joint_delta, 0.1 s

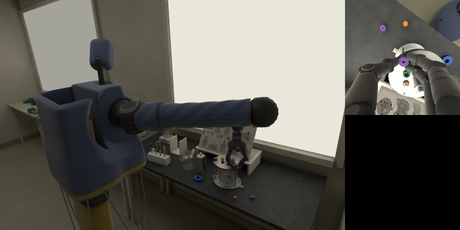R joints 106 64 -120 115 -73 -1 15, 639 -453 182, 0 0 -100, -56 83 0, 15, tips 0 -19 176, 15 20 178, -15 17 178. Torso joints 808. Base. Camera -449 -1109 954, 63 71 -33, 73 -68 -6

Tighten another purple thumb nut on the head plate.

R489505514501493498742485t500509497i500493498m500495498 B500500500
